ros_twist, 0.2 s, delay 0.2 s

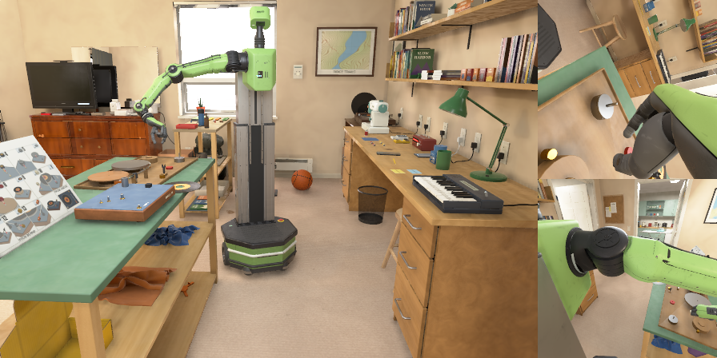R 212 -616 115, 51 -11 -85, 26 96 4, 14, tips 15 27 124, 16 67 125, 6 44 74, -10 40 66. Base. Camera 2335 -573 475, -93 26 -27, 27 96 0

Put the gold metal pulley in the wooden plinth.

twist: {linear: {x: -0.070, y: -0.014, z: -0.072}, angular: {x: 0.02, y: 0.19, z: -0.50}}
gripper: {position: 0.014}
thumb: {thumb_x: 0.000, thumb_y: 0.000, thumb_z: 0.000}
index: {index_x: 0.000, index_y: 0.000, index_z: 0.000}
middle: {middle_x: 0.000, middle_y: 0.000, middle_z: 0.000}
ring: {ring_x: 0.000, ring_y: 0.000, ring_z: 0.000}
cmd_vel: {linear: {x: 0.000, y: 0.000}, angular: {z: 0.00}}
